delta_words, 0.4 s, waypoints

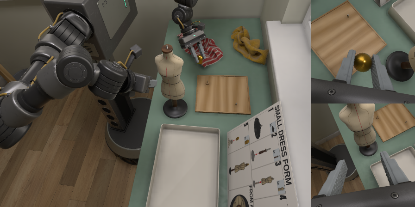R -115 541 487, 27 75 61, 91 1 -42, 59. L 96 753 781, 31 78 -54, -87 0 -50, 28. Camera 1745, -12 80 58, 99 14 0

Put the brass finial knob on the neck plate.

R right 0 open 1 L left 83 up 136 near 25 cw 5 close 28
